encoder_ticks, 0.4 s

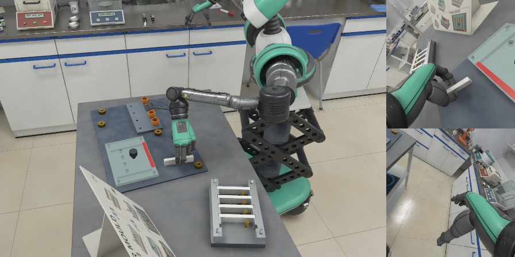R joints 15 79 39 137 86 -99 40, 390 -308 206, 0 0 -100, 100 0 0, 96, tips 15 -12 123, 21 106 124, 4 106 125, -13 107 122, -28 104 102. L joints -35 103 42 107 68 -105 129, 448 495 38, 0 0 -100, 26 -97 0, 23, tips 15 -28 124, 24 -66 125, 6 -66 125, -10 -41 66, -21 -39 60. Torso joints 162. Base. Camera 398 1369 844, 0 -79 -61, -100 -2 3
2221,2948,2487,3610,3027,927,2508,96,15,-12,123,21,106,124,4,106,125,-13,107,122,-28,104,102,1651,3219,2527,3260,2819,852,3512,23,15,-28,124,24,-66,125,6,-66,125,-10,-41,66,-21,-39,60,162,0,0,2048

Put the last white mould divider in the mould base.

2221,2949,2487,3610,3027,927,2508,96,15,-12,123,21,106,124,4,106,125,-13,107,122,-28,104,102,1645,3220,2523,3260,2817,861,3518,23,15,-28,124,24,-66,125,6,-66,125,-10,-41,66,-21,-39,59,162,0,0,2048
